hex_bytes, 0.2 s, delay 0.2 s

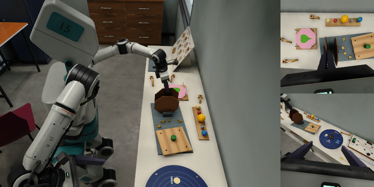R -119 660 301, 69 66 30, 38 2 -92, 128. L 166 808 939, 26 97 3, 11 0 -99, 3. Base. Camera 986, 0 67 75, 100 1 0

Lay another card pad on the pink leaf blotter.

8008008008008008000008746817A67AC9C4BECFFF800800800
